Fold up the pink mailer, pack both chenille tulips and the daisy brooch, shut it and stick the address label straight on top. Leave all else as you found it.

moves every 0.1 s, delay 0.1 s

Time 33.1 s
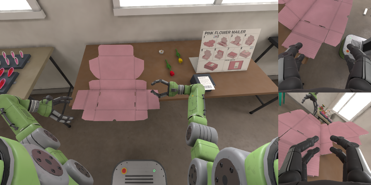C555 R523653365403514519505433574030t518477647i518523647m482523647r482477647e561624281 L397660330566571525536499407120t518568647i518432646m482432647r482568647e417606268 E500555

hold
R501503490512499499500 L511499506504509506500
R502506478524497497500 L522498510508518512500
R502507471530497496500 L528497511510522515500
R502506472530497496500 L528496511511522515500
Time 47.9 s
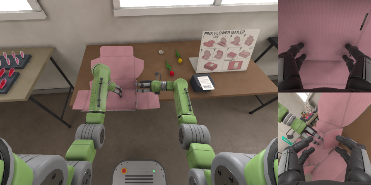C555 R503657373410534527542554573060t518462647i518538646m482538647r482462647e552620281 L452672367501599514400501500111t519563646i518436647m482437647r482563647e451626283 E500555

Lt500492502
hold
hold
R509500491511495498500
R519499482523489496500
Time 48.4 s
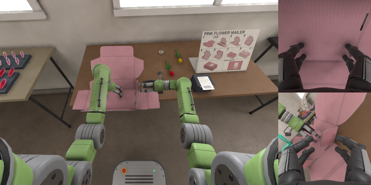C555 R506657373411537527544553573060t518462647i518538646m482538647r482462647e553619281 L452672367500599514400500500111t519563647i518437646m482437647r482563647e451626283 E500555

R525499478529486495500
R525499479530485495500 Li500513503
R524500478530484495500 Lt500491502
R523499479529485495500
R518499479529486496500
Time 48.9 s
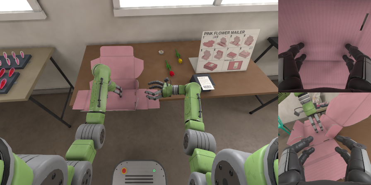C555 R517657363408533523527509596060t518462647i518538646m482538647r482462647e557623275 L452672367500599514400500500111t518563647i518437646m482437647r482563647e451626283 E500555

R512499478530487496500t500497500i500503500m500503500r500497500
R505499478531488497500t500496500
R500498478532489497500t500497500
R497498478532490497500t500495500i500505500m500505500r500495500
R496498478531491498500t500498500i500503500m500503500r500497500 Li500514502
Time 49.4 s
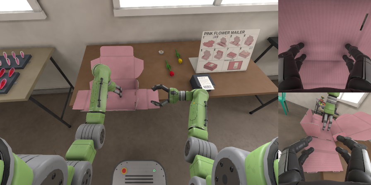C555 R523656353406528520508461592065t518459647i518540646m482540647r482460647e557627267 L452672367500599514400500500111t518563647i518437647m482437647r482563647e451626284 E500555

R496498478531491498500t500493500i500508500m500508500r500492500
R496498478531490498500t500498500i500503500m500502500r500497500
R497498478532490497500t500493500i500507500m500507500r500493500
R497498478532490497500t500498500i500502500m500502500r500498500
R496498478531490498500t500493500i500507500m500508500r500493500 Lt500492501
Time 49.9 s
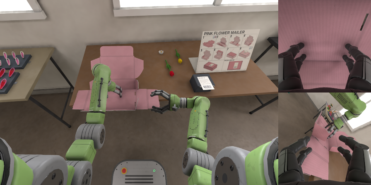C555 R521654340404521518491415551078t518453647i518547646m482547647r482453647e554631258 L452672367500599514400500500111t518563647i518437646m482437647r482563647e451626284 E500555

R496500479530491498500t500498500i500502500m500502500r500498500 Li500514503
R496513482526493499500t500493500i500507500m500507500r500493500
R496528487520496501500t500494500i500507500m500506500r500493500
R495542494511499503500
R495551499504502504500
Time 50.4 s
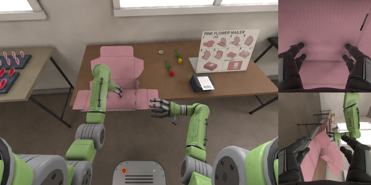C555 R520659331402516515485401503094t518445647i518555646m482555647r482445647e552635252 L452672368500599514400500500111t518563646i518437646m482437647r482563647e451626284 E500555

R495556501501504505500i500501500
R495557501500504505500
R495557502499505504500
R494553505499505504500
R489538513500506503500
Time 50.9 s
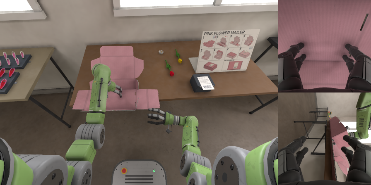C555 R517687331402505520495400500100t518442647i518558646m482557647r482442647e555640259 L452672367500599514400501500111t518563646i518437646m482437647r482563647e451626284 E500555

R485519522500508502500
R485501524500507501500
R488490520499505500500t500502500i500498500m500499500r500502500
R495480513499502498500t500506501i500491501m500493501r500508501
R500475506500499496500t500515501i500479501m500481501r500520501 Lt500492502
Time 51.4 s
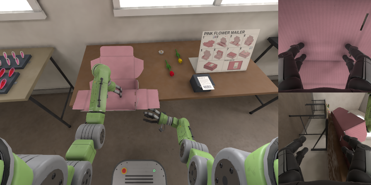C555 R511695340405500530500400500099t518443647i518558646m482557647r482442647e556640269 L452672367501599514400501500111t518563646i518437647m482437647r482563647e451626283 E500555

R502471505500495495500t500526499i500463497m500464497r500536497 Li500515503
R499471506500492494500t500529496i500460493m500461493r500540493
R496471507499491493500t500525494i500466490m500467490r500535490
R495472507499491493500t500487500i500520502m500524501r500481501
R496472508499492495500i500531505m500540504r500469505
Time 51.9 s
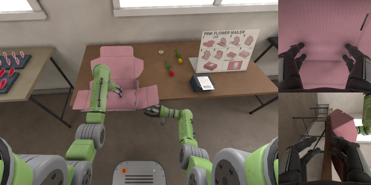C555 R511681343403509521491400500023t518476644i518514642m482514642r482485642e554639264 L452672367500599514400501500111t518564647i518437647m482437647r482563647e451626284 E500555

R497472508499492496500t500496503i500516506m500525506r500486505
R498472507499493497500t500504500i500508501m500503500r500498500
R498472506500494497500t500501500i500507500m500501500r500498500
R496472505500495498500t500493500i500509500
R492472506499495498500t500498500i500506500m500501500r500497500
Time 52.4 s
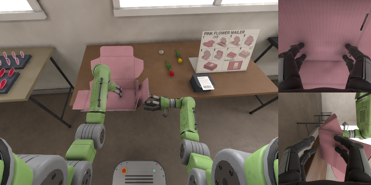C555 R510667346402517509483401500052t518465646i518534647m482538647r482466647e555635269 L452672367500599514400500500111t518563647i518437647m482437647r482563647e451626284 E500555

R489474506499495499500t500500501i500505500m500498500
R487476506499496499500t500503500i500499500r500503500
R483479507499496498500t500503500i500498500m500495500r500503500
R479483508499497498500t500504499i500494499m500494499r500506499
R473489508500498497500t500515497i500480496m500480496r500520496
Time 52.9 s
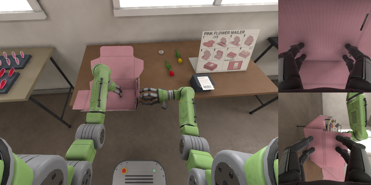C555 R505655349402520501480402500058t518463647i518537647m482539647r482463647e554631273 L452672367500599514400500500111t518563647i518437647m482437647r482563647e451626284 E500555

R469495505500500495500t500501500i500499500m500499500r500501500 Lt500492501i500514502
R469501502501502489500t500497501i500504501r500496501
R476505500501503486500m500510502
R497499499501503496500i500507501r500493501
R519491498500502508500t500496500i500503500m500501500r500495500 Li500514503
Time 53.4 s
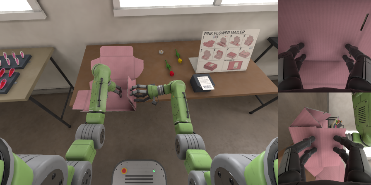C555 R491653352406533501467406499049t518468646i518533646m482534647r482468646e549630274 L452672367501599514400501500111t518564646i518437646m482437647r482563647e451626283 E500555

R535492499500502512500t500497500r500498500
R541498499501503509500t500499500
R542507499501505505500r500501500
R541512499501506502500t500501500
R540517499502507499500
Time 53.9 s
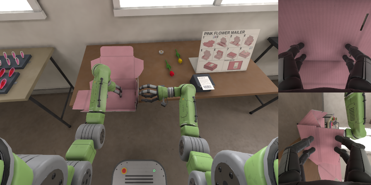C555 R507651351403521507479402500056t518464647i518536646m482535647r482464647e554631271 L452672367501599514400501500111t518563646i518437647m482437647r482563647e451626283 E500555

R536519499502507497500i500499500
R523514499501505497500
hold
hold
Lt501492502
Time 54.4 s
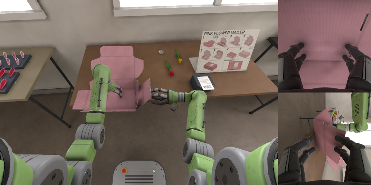C555 R521657351404523516476403500055t518465647i518535646m482535647r482465647e557633269 L452672367501599514400501500111t518563646i518437647m482437647r482563647e451626283 E500555

R501498500500501498500t500503500i500497500m500497500r500503500 L499507496501500501500t500493501i500510501m500502499r500498499
R511485498502505490500t500505499i500494499m500493499r500506499 L499488494504500501500t500491501i500513502m500510501r500490501
R519470495504509481500t500509498i500487497m500486497r500514497e495491478 L499465491508499501500t500476501i500534501m500533501r500467501e500503490
R513457494505510475500t500505499i500492499m500492499r500508499e496493484 L500445488514499500500t500464497i500551493m500553494r500447494e500502479
R499453495505508472500t500499500i500501500m500501500r500499500 L499443485515498499500t500465494i500548488m500551489r500449489
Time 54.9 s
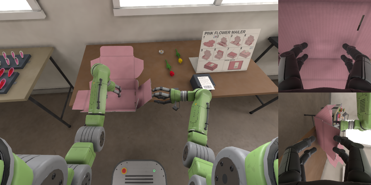C555 R524654350408532521467405500047t518468646i518532646m482531646r482468646e556631262 L452669365500599516400500500095t518556647i518446648m482443647r482557647e451627279 E500555

R489464500504506472500t500488501i500515502m500515502r500485502 L497455484509493494500t500516499i500482499m500483499r500517499
R484479505503503473500t500496501i500506501m500507501r500494501 L495469486501488488500t500526501i500465503m500466503r500534503
R482493509502501474500t500494501i500508501m500508501r500492501 L493485488494485482500t500503502i500483505m500484504r500516504
R480498509501501474500 L492494489490483480500t500497499i500492499m500493499r500507499
R480500508501501474500t500492500i500509500m500509500r500491500 L491498488488483479500t500501499i500495499m500494499r500506499
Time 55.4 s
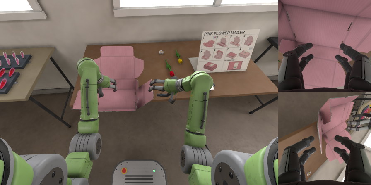C555 R523639352435568534427431499054t518465646i518534646m482534647r482465646e552628263 L452647360507595531401511488074t518549647i518459647m482459647r482541647e449624274 E500555

R480500507502501473500t500498500i500502500m500502500r500498500 L492498487488483479500i500489500
R480500507502501474500t500494500i500506500m500506500r500494500 L492500487488483479500t500507500i500492500
R479500508501501474500t500498500i500502500m500503500r500498500 L492500487488483480500t500499500i500499500m500499500r500501500
R480501508501501474500t500492500i500508500m500508500r500492500 L492500488488483480500m500502500r500498500
R481501508501501475500t500489500i500512500m500512500r500488500 L492500488488483480500i500503500
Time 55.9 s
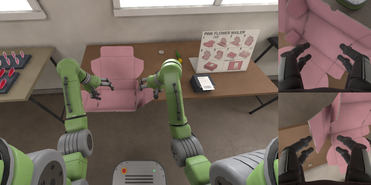C555 R514640356473589536404472499066t518459647i518541647m482541647r482459647e543624270 L449646354535592518420539455079t518548646i518453647m482453646r482547646e443616272 E500555

R488501504501500484500t500484500i500516500m500516500r500484500 L493500488488484479500
R495499501501500494500t500484500i500516500m500516500r500484500 L493501487488484479500t500497500i500503500m500503500r500497500
R501500498 L494501487488483480500t500496500i500505500m500506500r500494500
L494500486488483480500t500484498i500523497m500523497r500477497
L494500486488483480500t500497500i500504500m500504500r500496500
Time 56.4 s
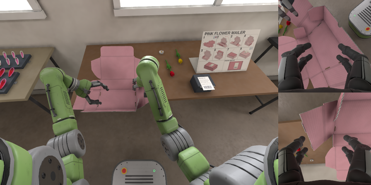C555 R509640359500593537400500500104t518440647i518559647m482559647r482441647e536621274 L446646347562578514454549426072t518544646i518456647m482456646r482544646e439611269 E500555

L493501487489484480500t500486498i500519497m500518497r500482497
L494502487489484480500t500504501i500493501m500493501r500507501e496505490
L494501488489484481500m500494501r500506501e497509490
L497501492492490488500e499508493
L499499496497496495500
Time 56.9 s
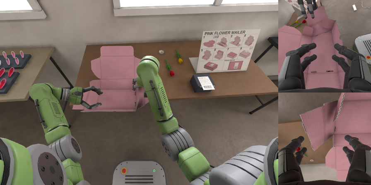C555 R509640359500593537400500500110t518437647i518562647m482562647r482438647e536621275 L442646341582553523500539408053t518535646i518467646m482467646r482533646e436612264 E500555

hold
hold
hold
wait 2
R502499498
hold
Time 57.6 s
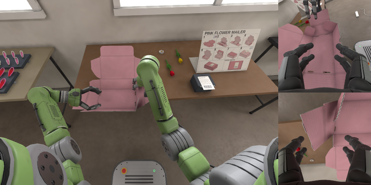C555 R509640359500593537400500500110t518437647i518562647m482562647r482438647e536621275 L442645340583550524505536407060t518538646i518462647m482462647r482538647e436612263 E500555

hold
hold
B500504500
B502514501
B503528502
L497501500 B505541502
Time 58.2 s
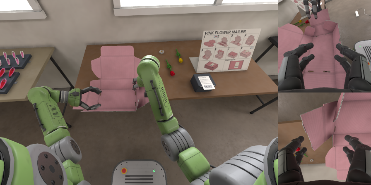C555 R508639358499593537400499500110t518437647i518562647m482562647r482438647e534621275 L441645340583551524505536407060t518538646i518462647m482462647r482538647e434612263 E500555

B506550503
B506553503
B506551503
B505544502
B504531502
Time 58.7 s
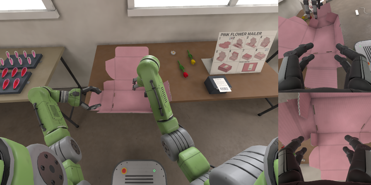C555 R509640358500593537400500500110t518437647i518562647m482562647r482438647e534621275 L442646340583550524505536407060t518538646i518462647m482462647r482538647e434612263 E500555

B501516501
hold
hold
hold
hold
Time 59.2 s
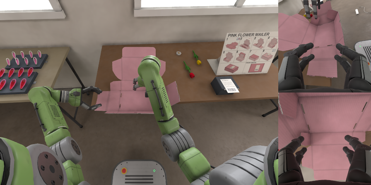C555 R510639358500593537400500500110t518437647i518562647m482562647r482438647e536621274 L442645340583550524505536407060t518538646i518462647m482462647r482538647e436612263 E500555

hold
hold
hold
hold
R502520504494500500500 L501518491504508496500
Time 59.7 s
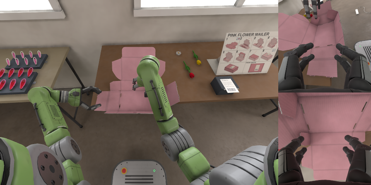C555 R509640358500593537400500500110t518437647i518562647m482562647r482438647e536621274 L442646340583550524505536407060t518538646i518462647m482462647r482538647e436612263 E500555

R501541509487500500500 L500539484508517492500
R500553512484500500500 L498550482510521489500
R500551512486500500500 L498546484510520490500
R501550507490500500500 L499529488507513494500
R502546502
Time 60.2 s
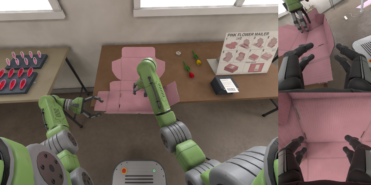C555 R509656362500598521400500500110t518437647i518562647m482562647r482438647e535621282 L441660334592538509490547412060t518538646i518462647m482462647r482538647e429616272 E500555

R503534498499499501500
R502520498
R501509499501500500500 L501499499
Rt500501500
hold
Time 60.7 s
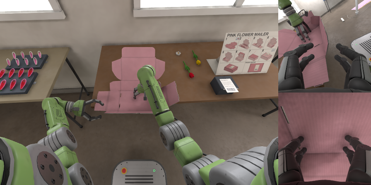C555 R509672364500599514400500500111t518436646i518563646m482562647r482438647e535624284 L441665332594535504484551415060t518538646i518462647m482462647r482538647e427616274 E500555

hold
hold
Rt500502501
L509499500
Ri500501501 L522499500
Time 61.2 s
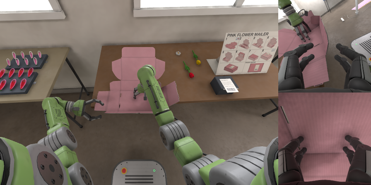C555 R509672364499599514400500499111t519436646i518563646m482562647r482438647e535623284 L442665333594535504484551415060t518538646i518462647m482462647r482538647e427616274 E500555

Rt500503501 L531498503
Ri500501501 L530494509
L523489516500501499500
L516484523499502499500
L515484525499504498500
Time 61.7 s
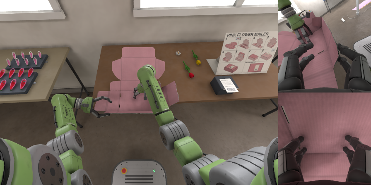C555 R509672364499599514400500499111t519437646i518563647m482562647r482438647e535623284 L454662337594535502483551415060t518538646i518462647m482462647r482538647e433619272 E500555

Rt499503501 L521486522499507496500e499494525
Re500505497 L529491516499508495500e504498521
L534495509499506496500
L535499503500504497500
L536501499
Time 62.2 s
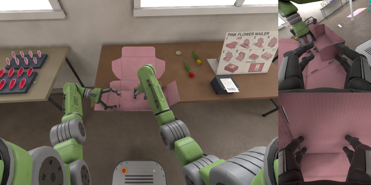C555 R509671364499599514400499499111t518436646i518563647m482562647r482438647e536623284 L467656345595529491477550417062t518540646i518462647m482462647r482538647e435615283 E500555

L535503496t500498501
L533504494
L514502497
L485498503
Rt500503501 L460496506500499500500t500501500
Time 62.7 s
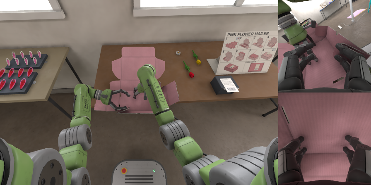C555 R509671364500599514400500500111t518437647i518564647m482562647r482438647e535623284 L479657344595528490476551417059t518537647i518462647m482462647r482538647e441619279 E500555

L448497504500498501500t500501499
Ri500499500 L447498502498495503500
L450499502496492504500
L460500507491489504500
L470501515483486503500
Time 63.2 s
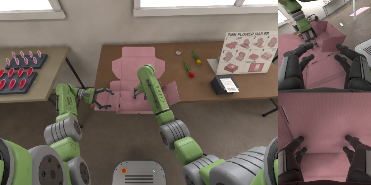C555 R509671364500599514400500500111t518437647i518563646m482562647r482438647e535623284 L454656346595531497482547414060t518538646i518462647m482462647r482538647e431614283 E500555

L478502521477483501500
Rt500504501 L480503523475482500500
L481503523475482500500
Ri500499501 L481502523476482501500
L483503523476482501500
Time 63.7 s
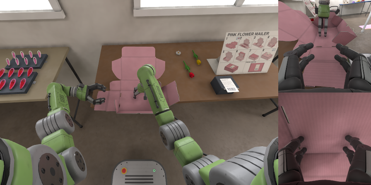C555 R509671364500599514400500499111t519437647i518563646m482562647r482438647e535623284 L443657357594533512510508401060t518538646i518462647m482462647r482538647e423610288 E500555

L488503524476482500500
Rt499505501 L496504527476483499500
L506505529477483498500
L512505531478483498500
Ri500499502 L514505531478483498500
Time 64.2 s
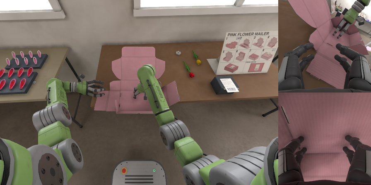C555 R509671364500599514400500500111t518437647i518563646m482562647r482438647e535623284 L440660371589539523537467413060t518538646i518462647m482462647r482538647e420607294 E500555

L516505530479484497500
L519505527480485497500
L525504521485488498500
L533502511
L534498496498498501500
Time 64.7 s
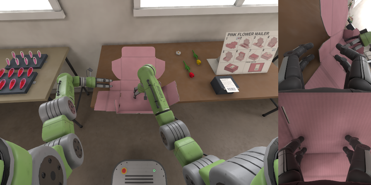C555 R509671364499599514400499500110t518437647i518563647m482562647r482438647e535623284 L449662384585543531552440440060t518538646i518462647m482462647r482538647e424604300 E500555

Ri500498500 L525489482
L517485473500501497500
L516485471500502491500
L522488476500503488500
Rt500505502 L530492485500504486500
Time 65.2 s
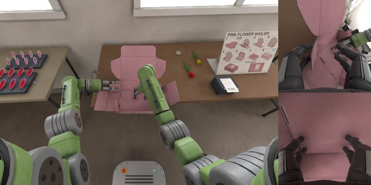C555 R509671364500599514400500500111t518437646i518563646m482562647r482438647e535623284 L460656374587539530549437440060t518538646i518462647m482460647r482538647e433606289 E500555

L537497493500504489500m500503500
L539501499499502494500m500503500
Rt500505501 L538504502
L536505504500501499500i500501500m500501500
L518503502i500501500m500499500
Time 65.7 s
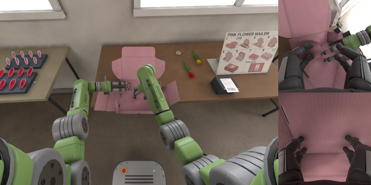C555 R509671364500599514400500500111t518437647i518563646m482562647r482438647e535623284 L478655372592529527539431439060t518538646i518462647m482463647r482538647e439609286 E500555

L490497499m500499500
L466495497
Ri500497501 L455495496m500498500
L452497498500499503500
L453499501500498509500m500499500
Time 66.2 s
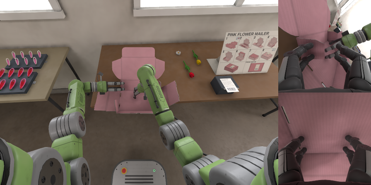C555 R509671364500599514400500500111t518437647i518563646m482562647r482438647e535623284 L468654371592528527539431438060t518538646i518462647m482462647r482538647e436608287 E500555

L463500502500498511500
L481500501
hold
Rt500505500 L501500500
hold
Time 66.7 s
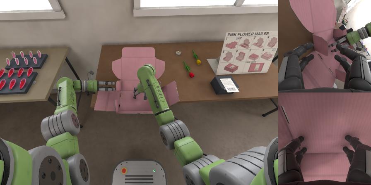C555 R509671364500599514400500500111t518437647i518563646m482562647r482438647e535623284 L456654371588537529547436439060t518538646i518462647m482462647r482538647e431606287 E500555

hold
Re501503497 L500494499509504496500t500506500i500494500m500495500r500506500e497508502
Ri500496502 L499488497517509491500t500503500i500497500m500498500r500503500
Rt500505502 L498485496521512489500t500508500i500492500m500493500r500508500
L498484497522512489500t500502500i500498500m500498500r500502500
